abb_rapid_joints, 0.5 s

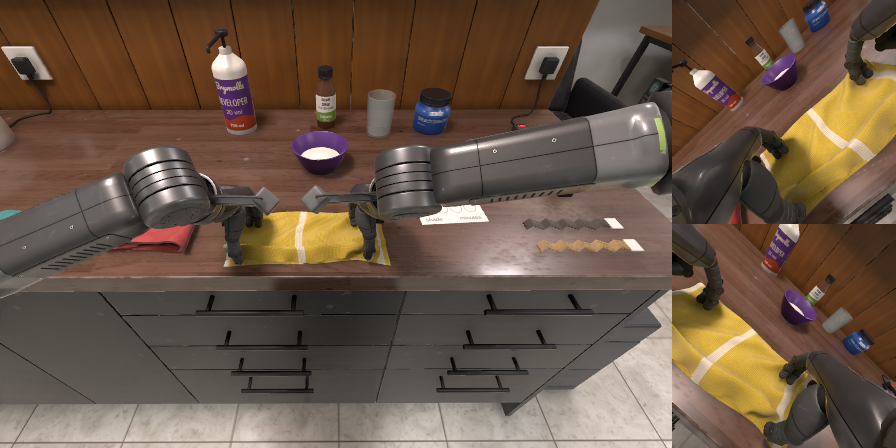R joints 118 26 -117 110 62 -60 87, 513 -48 927, 3 0 -100, 99 15 3, 61, tips 15 6 124, 24 83 126, 6 82 125, -9 40 65, -21 39 59. L joints 78 46 -69 116 49 -83 59, 509 156 925, 3 0 -100, -99 11 -3, 69, tips 15 -1 124, 24 -85 125, 6 -85 125, -10 -40 66, -21 -39 59. Torso joints 241. Base. Head 0 39. Camera 122 1 1333, 72 0 -70, 0 -100 0
T_ROB_R: MoveAbsJ [117.6,25.8,-116.7,109.6,62.2,-59.7,86.9], vmax, fine, tool0;
T_ROB_R: g_MoveTo 61.3;
T_ROB_R: Set_thumb [15.1,6.3,124.5];
T_ROB_R: Set_index [23.6,83.3,125.8];
T_ROB_R: Set_middle [6.2,81.8,125.0];
T_ROB_R: Set_ring [-9.5,40.3,64.7];
T_ROB_R: Set_little [-21.1,39.4,58.8];
T_ROB_L: MoveAbsJ [77.5,46.3,-68.5,116.4,49.4,-82.7,58.7], vmax, fine, tool0;
T_ROB_L: g_MoveTo 69.2;
T_ROB_L: Set_thumb [15.2,-0.8,123.7];
T_ROB_L: Set_index [23.6,-85.2,125.3];
T_ROB_L: Set_middle [6.5,-84.8,124.9];
T_ROB_L: Set_ring [-9.8,-40.2,65.8];
T_ROB_L: Set_little [-21.1,-39.2,59.2];
Set_torso [240.8];
Set_base [0.0,0.0,0.0];
Set_head [-0.1,39.0];

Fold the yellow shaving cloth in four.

T_ROB_R: MoveAbsJ [117.3,25.6,-116.7,109.1,61.8,-59.4,86.9], vmax, fine, tool0;
T_ROB_R: g_MoveTo 20.9;
T_ROB_R: Set_thumb [15.6,29.5,123.0];
T_ROB_R: Set_index [23.1,66.9,124.1];
T_ROB_R: Set_middle [6.2,65.7,123.2];
T_ROB_R: Set_ring [-9.9,40.1,59.2];
T_ROB_R: Set_little [-20.5,40.0,54.0];
T_ROB_L: MoveAbsJ [77.4,46.2,-68.6,115.8,49.1,-82.2,58.5], vmax, fine, tool0;
T_ROB_L: g_MoveTo 71.1;
T_ROB_L: Set_thumb [14.7,0.1,123.8];
T_ROB_L: Set_index [23.9,-88.6,125.2];
T_ROB_L: Set_middle [6.2,-87.3,125.2];
T_ROB_L: Set_ring [-9.8,-40.2,65.7];
T_ROB_L: Set_little [-21.2,-39.3,59.4];
Set_base [-0.1,0.1,0.0];
